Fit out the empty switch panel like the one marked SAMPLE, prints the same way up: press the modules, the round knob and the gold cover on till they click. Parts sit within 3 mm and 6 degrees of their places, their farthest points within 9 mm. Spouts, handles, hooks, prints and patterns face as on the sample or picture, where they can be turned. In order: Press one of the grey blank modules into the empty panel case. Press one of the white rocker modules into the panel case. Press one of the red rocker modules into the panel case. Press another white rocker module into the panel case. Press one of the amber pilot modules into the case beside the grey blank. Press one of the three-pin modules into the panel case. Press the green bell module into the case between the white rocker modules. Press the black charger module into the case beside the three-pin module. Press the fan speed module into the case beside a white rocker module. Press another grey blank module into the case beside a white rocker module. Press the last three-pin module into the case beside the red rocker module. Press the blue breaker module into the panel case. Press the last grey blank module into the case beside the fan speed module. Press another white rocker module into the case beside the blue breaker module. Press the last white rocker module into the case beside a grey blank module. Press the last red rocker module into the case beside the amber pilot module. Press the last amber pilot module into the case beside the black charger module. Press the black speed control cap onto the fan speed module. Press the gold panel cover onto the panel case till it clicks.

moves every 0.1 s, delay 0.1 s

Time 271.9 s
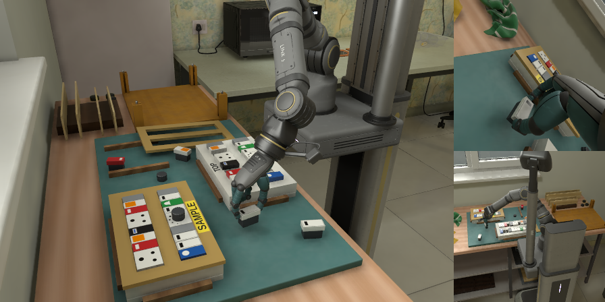C528 R514610407500600500413500450024t513514604i512564605m505536556e539520490

R515473542500506500500m500500498
R519483552500506500500
R522491559500507499500
R522497563501507499500t500515498m500501499
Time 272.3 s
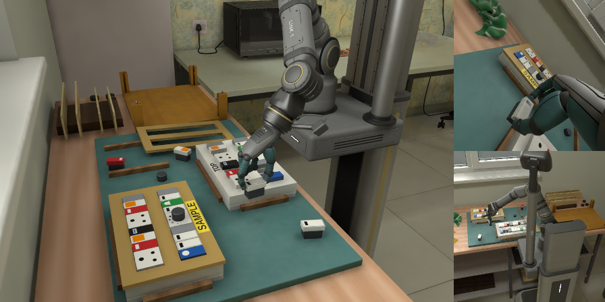C528 R519602420500600499410499456024t513514604i512564605m505536554e546510501

R522501563501507499500
R520504557501506500500
R516506546501505500500
R510507532500504500500
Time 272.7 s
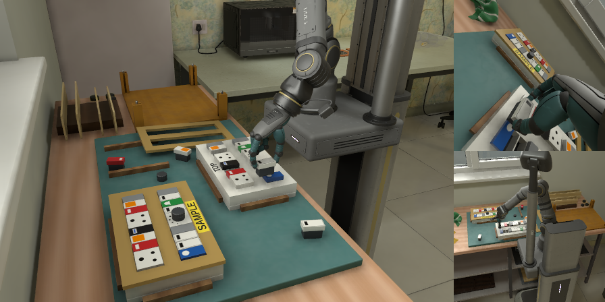C528 R526602439500600500407500462025t512513605i512563605m505537553e556503511

R505507518
R502505508
hold
hold
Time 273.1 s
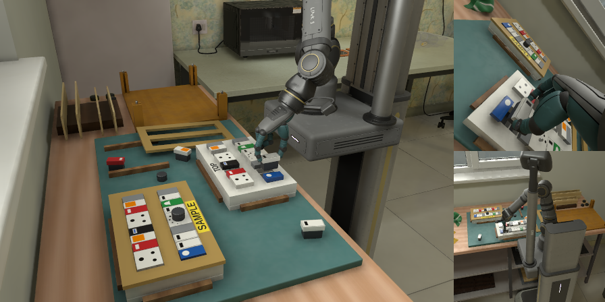C528 R528604445500600499406500465025t512513605i512563605m505537553e558502513

hold
hold
R498501499502500500500
R498503499503500500500
R498507499
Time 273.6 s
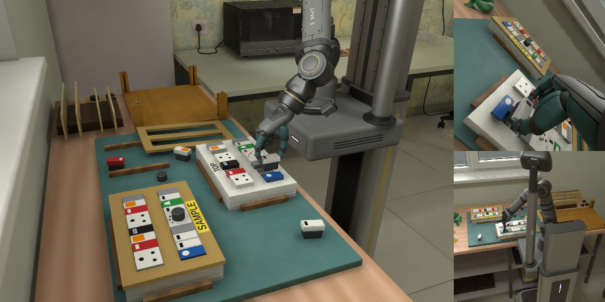C528 R527604445500600501406500465025t512513605i512563605m505537553e557503512

R499509500
R499511500
R499511500
R499510500
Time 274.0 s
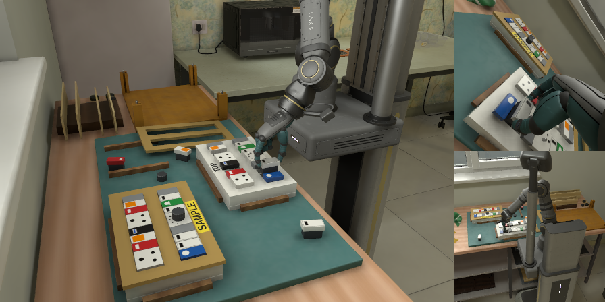C528 R527608445500600502406501465025t512513605i512563605m505537553e555504509

R499508500
R499505501
hold
hold
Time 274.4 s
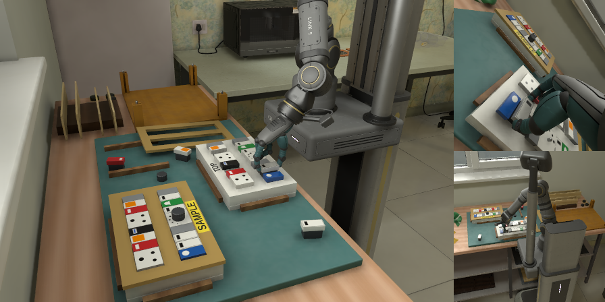C528 R527610445500600502406500465025t512513605i512563605m505537553e553504508

hold
R499502501t501520496i503481496
R499504500t502530491i504471490
R499507500t503535488i505466487
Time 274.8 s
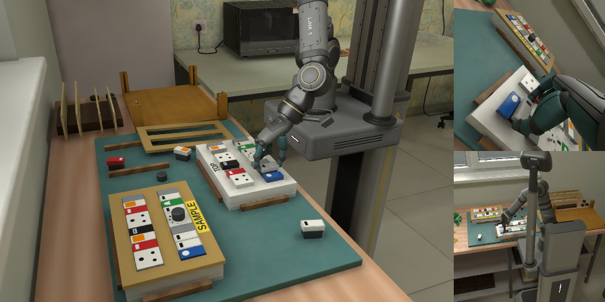C528 R527610445500600502406500465024t512514604i512563605m505537553e553504508

R500509501t503536487i505465486
R499511501
R499513501i505465486
R499513500
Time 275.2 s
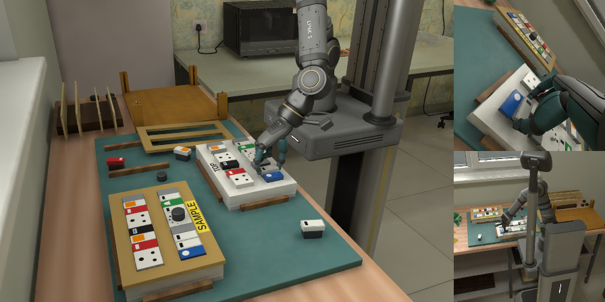C528 R527612445499600502406500465023t512514604i514563605m505537553e552505506

R499514500
R499514501
R499513501
R499512501
